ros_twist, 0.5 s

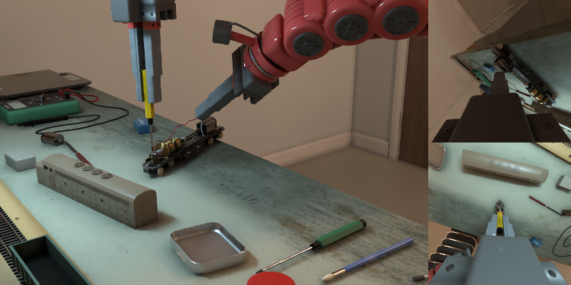R 654 -189 970, 0 0 -100, 30 -95 0, 10. L 527 -247 909, 23 -75 -62, 45 65 -61, 0. Camera 991 447 1140, -54 -78 -32, -82 58 -3

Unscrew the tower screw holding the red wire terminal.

right_twist: {linear: {x: -0.001, y: 0.000, z: 0.000}, angular: {x: -0.01, y: 0.00, z: 0.11}}
right_gripper: {position: 0.001}
left_twist: {linear: {x: 0.000, y: 0.000, z: 0.000}, angular: {x: 0.00, y: 0.00, z: 0.00}}
left_gripper: {position: 0.000}
